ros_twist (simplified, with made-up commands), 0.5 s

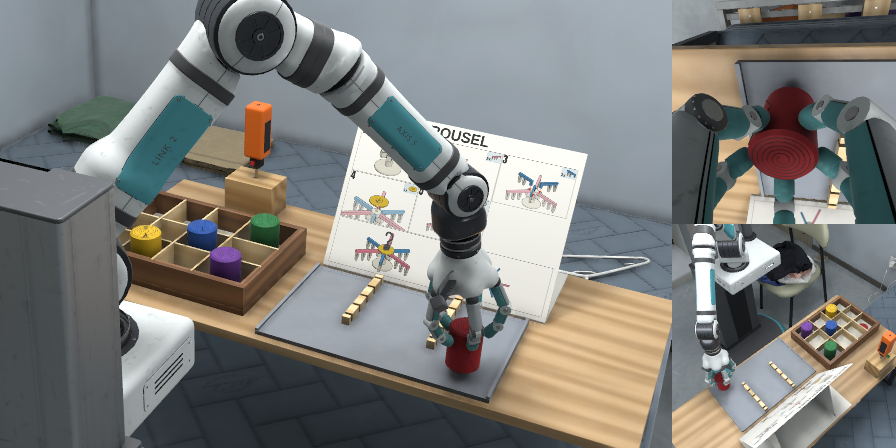R 465 -414 421, 13 -13 -98, 85 52 4, 49, tips 0 -32 146, 31 -10 147, 19 26 146, -19 27 147, -32 -10 147. Camera -841 -644 1257, 84 29 -46, 35 -93 6

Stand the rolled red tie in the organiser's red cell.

twist: {linear: {x: 0.000, y: 0.000, z: 0.130}, angular: {x: 0.00, y: 0.00, z: 0.00}}
gripper: {position: 0.034}
thumb: {thumb_x: 0.000, thumb_y: 0.000, thumb_z: 0.000}
index: {index_x: 0.000, index_y: 0.000, index_z: 0.000}
middle: {middle_x: 0.000, middle_y: 0.000, middle_z: 0.000}
ring: {ring_x: 0.000, ring_y: 0.000, ring_z: 0.000}
little: {little_x: 0.000, little_y: 0.000, little_z: 0.000}
